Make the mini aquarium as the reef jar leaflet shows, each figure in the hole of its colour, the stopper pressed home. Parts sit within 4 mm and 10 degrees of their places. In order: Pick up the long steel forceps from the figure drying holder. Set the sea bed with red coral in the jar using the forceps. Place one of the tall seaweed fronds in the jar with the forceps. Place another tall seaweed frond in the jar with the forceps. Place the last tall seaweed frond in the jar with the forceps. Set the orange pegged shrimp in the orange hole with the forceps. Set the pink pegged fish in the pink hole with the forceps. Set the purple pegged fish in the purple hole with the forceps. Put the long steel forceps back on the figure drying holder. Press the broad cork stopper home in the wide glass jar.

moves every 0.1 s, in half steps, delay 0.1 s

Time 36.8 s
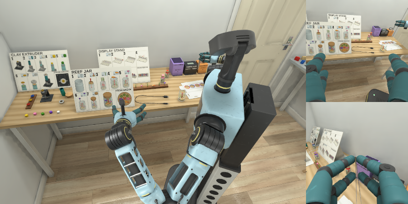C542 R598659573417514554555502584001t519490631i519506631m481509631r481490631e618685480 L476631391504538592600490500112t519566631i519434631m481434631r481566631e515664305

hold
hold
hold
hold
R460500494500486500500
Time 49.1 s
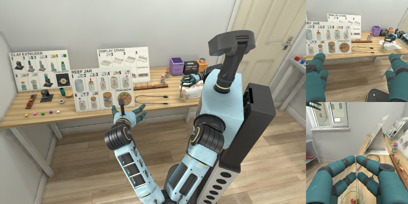C542 R559687522409510459459504591000t519491631i519506631m481507631r481491631e625683470 L475631391504538592600490500112t519566631i519434631m481434631r481566631e515664305

hold
Rt500501500i500500499m500498499r500503499
hold
Rt500500499r500502499
R502492498i500499500m500498499
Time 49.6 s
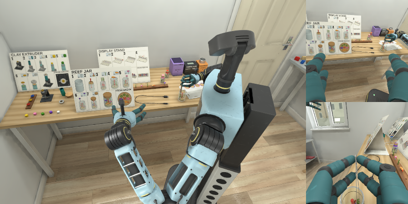C542 R559687522409510459459504591000t519490631i519507631m481508631r481491631e625683470 L475631391504538592600490500112t519566631i519434631m481434631r481566631e515664305

R500482498
R500456498
R500428498
R489414506
R466418516
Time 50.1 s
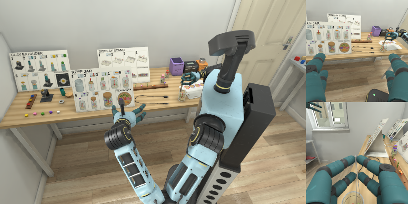C542 R559681522409511459459504591001t519490630i519507631m481509631r481491631e626683470 L475631391504538592600490500112t519566631i519434631m481434631r481566631e515664305

R435436530
R406456545t500500501m500499500
R384474553
R372484559
R366492561
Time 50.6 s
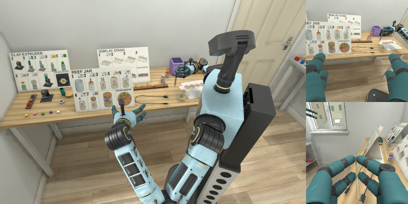C542 R544671528410510458458504591001t519489631i519507631m481509631r481490631e622682481 L475631391504538592600490500112t519566631i519434631m481434631r481566631e515664305

R366496562500504500500
R366498562
R366500562
R366504562
R366510562
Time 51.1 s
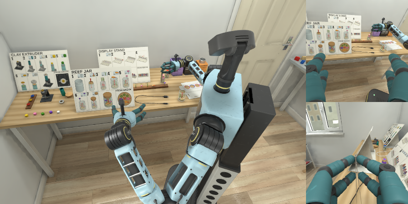C542 R519670540410509458458505591001t519489631i519507631m481509631r481490631e608681497 L475631391504538592600490500112t519566631i519434631m481434631r481566631e515664305

R370520560
R379534556
R406546543
R440552527
R471544513502504498500
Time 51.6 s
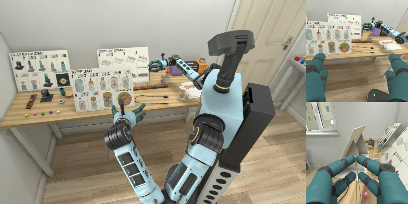C542 R496675551410509458459505591001t519489631i519507631m481509631r481491631e588675509 L475631391504538592600490500112t519566631i519434631m481434631r481566631e515664305

R489530504
hold
hold
hold
hold
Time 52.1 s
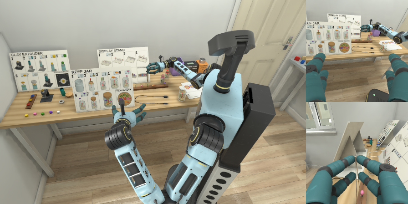C542 R493680552409510460460504592001t519489631i519507631m481509631r481491631e584674509 L475631391504538592600490500112t519566631i519434631m481434631r481566631e515664305

R502500498
R502508498
R502518498500500502500
R502528498
R502532498
R502530498
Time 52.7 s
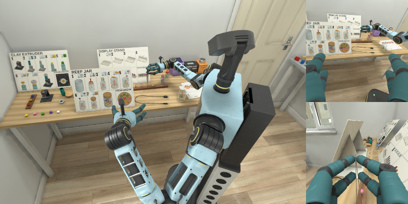C542 R493682552409510460460504592001t519489631i519507631m481509631r481491631e584674509 L475631391504538592600490500112t519566631i519434631m481434631r481566631e515664305

R502524498
R502516498
hold
hold
hold
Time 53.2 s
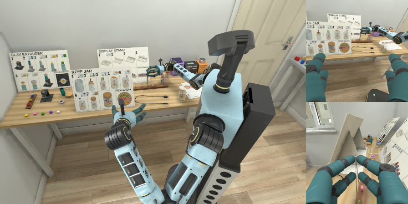C542 R494687552409509460460504592001t519489631i519507631m481509631r481491631e583674508 L475631391504538592600490500112t519566631i519434631m481434631r481566631e515664305

R500498498
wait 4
R502496498
hold
hold
hold
Rt500502499i500497499m500496499r500504499
Rt500505497i500492496m500491496r500509496
Rt500508496i500488494m500486494r500513494
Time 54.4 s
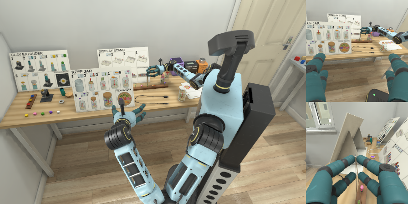C542 R493687552409509460460504592001t519489631i519506631m481509631r481491631e583674508 L475631391504538592600490500112t519566631i519434631m481434631r481566631e515664305

hold
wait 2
R500496498
R500492498t500506498
R500484498
R502478498
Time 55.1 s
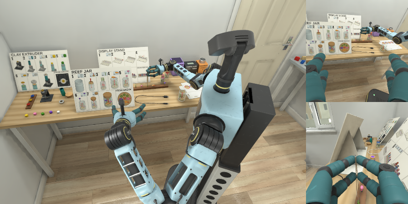C542 R493687552409509460460504592000t519491630i519505630m481507631r481492630e583674508 L475631391504538592600490500112t519566631i519434631m481434631r481566631e515664305

R502470498
R502466498
R503472496
R503482496
hold
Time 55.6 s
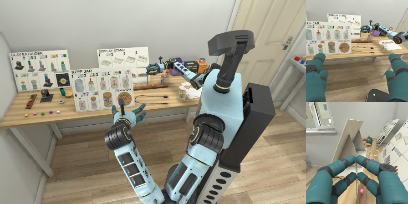C542 R493682552409510460460504592000t519491630i519505630m481507631r481492630e584674509 L475631391504538592600490500112t519566631i519434631m481434631r481566631e515664305

hold
hold
hold
R504476499
R511450498e517492509
R527416497500498500500
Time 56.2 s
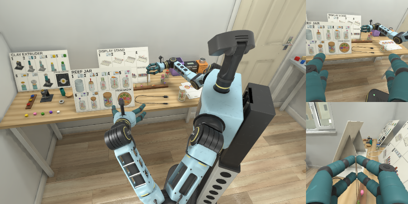C542 R493681552409509460460504592000t519491630i519505630m481507631r481492630e584674509 L475631391504538592600490500112t519566631i519434631m481434631r481566631e515664305

R548398495
R578404489
R606424480500496502500
R628456470
R642480462
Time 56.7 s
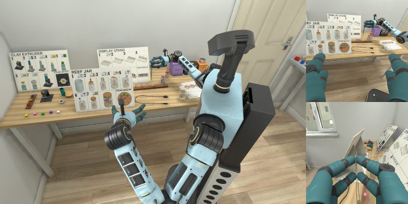C542 R503665551409510460460504591000t519491630i519505630m481507631r481492630e594673510 L475631391504538592600490500112t519566631i519434631m481434631r481566631e515664305

R647498457
R648508451
R647510445500500500500
R645510436
R640506427
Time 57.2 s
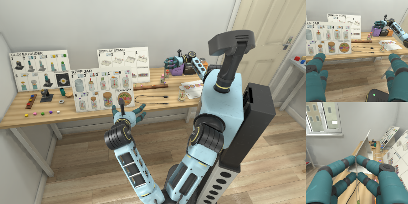C542 R529664543409509459460504591000t519491630i519505630m481507631r481492630e610679499 L475631391504538592600490500112t519566631i519434631m481434631r481566631e515664305

R638504421
R633506416e566508401
R626508417e560502404
R596512435r500513494e549496424
R563510457e536492450
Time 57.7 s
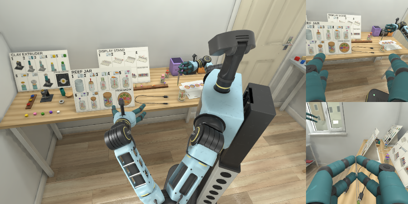C542 R555665529409510460461504592000t519491630i519505630m481507631r481492630e623682480 L475631391504538592600490500112t519566631i519434631m481434631r481566631e515664305

R533508478e523492476
hold
hold
R502502498
hold
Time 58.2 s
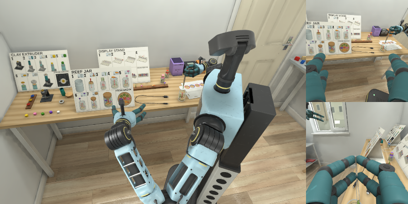C542 R562666524409509459460504591000t519491630i519505630m481507631r481492630e628681474 L475631391504538592600490500112t519566631i519434631m481434631r481566631e515664305

hold
hold
hold
R502500500
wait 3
R496518497500502500500
R491536494
R491558494
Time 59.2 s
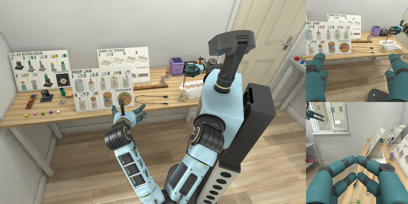C542 R562667524409509459459504591000t519491630i519505630m481507631r481492630e628681474 L475631391504538592600490500112t519566631i519434631m481434631r481566631e515664305

R495568495
R499570496
R501562496e504500491
R501552496e513492496
R502540498e518488500
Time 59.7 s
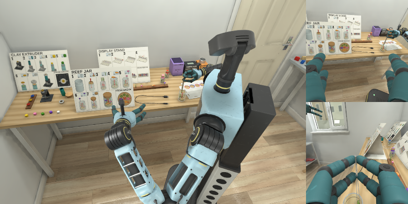C542 R561678523409509460460504592000t519491630i519505630m481507631r481492630e626683471 L475631391504538592600490500112t519566631i519434631m481434631r481566631e515664305

R502528498
R502518498
hold
hold
hold
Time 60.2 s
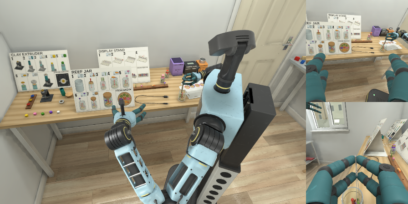C542 R561684523409509460460504592000t519491630i519505630m481507631r481492630e628681471 L475631391504538592600490500112t519566631i519434631m481434631r481566631e515664305

hold
R502500500
R502502500
R502504500
R500504500
R500506500
R500506500
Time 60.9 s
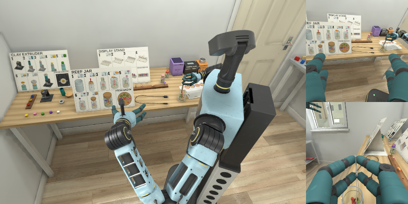C542 R561685523409509460460504592000t519491630i519505630m481507631r481492630e628681471 L475631391504538592600490500112t519566631i519434631m481434631r481566631e515664305

R502508500
R502508498
R502508498
R500508498
R500506500
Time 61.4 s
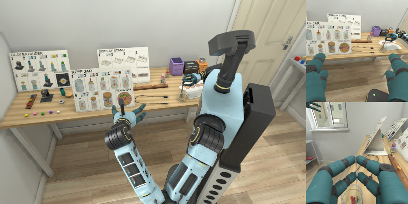C542 R561686523409509460460504592000t519491630i519505630m481507631r481492630e628682471 L475631391504538592600490500112t519566631i519434631m481434631r481566631e515664305

hold
hold
hold
R502500498
Rt500504499i500492496m500490495r500512494
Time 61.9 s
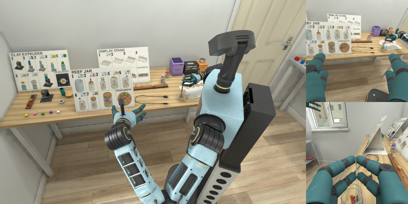C542 R561687523409509460460504592000t519491630i519505630m481507631r481492630e627682471 L475631391504538592600490500112t519566631i519434631m481434631r481566631e515664305

Rt500502500i500495498m500492497r500509496
Rt500501500i500497499m500494498r500507497
Ri500498499m500496498r500505498
Rt500501499i500499499m500496498r500504498
Rm500497499r500503499
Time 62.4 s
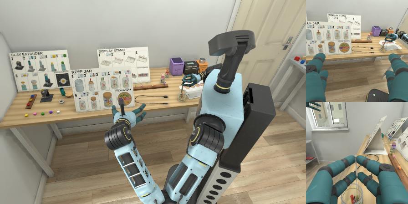C542 R561687523409509460460504592000t519490631i519506631m481508631r481492631e627682471 L475631391504538592600490500112t519566631i519434631m481434631r481566631e515664305

Rt500500499i500499500
Ri500499500m500498499r500503499
Rt500500501r500502499
hold
Rm500498499
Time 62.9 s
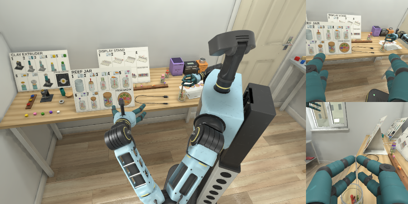C542 R561687523409509460460504592001t519489631i519506631m481509631r481491631e627682471 L475631391504538592600490500112t519566631i519434631m481434631r481566631e515664305

hold
Rt500500499
R500490500
R500476500
R502446500i500500499
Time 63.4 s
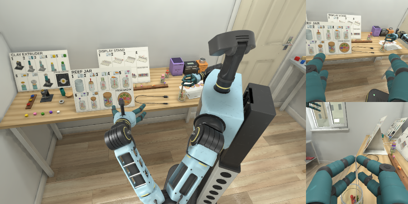C542 R561687523409509460460504592001t519489631i519506631m481509631r481491631e627682471 L475631391504538592600490500112t519566631i519434631m481434631r481566631e515664305

R500420500t500501500r500502499
R482408511500496500500
R457412522500492502500i500499500
R421430538500490502500
R393448546500490502500r500502500
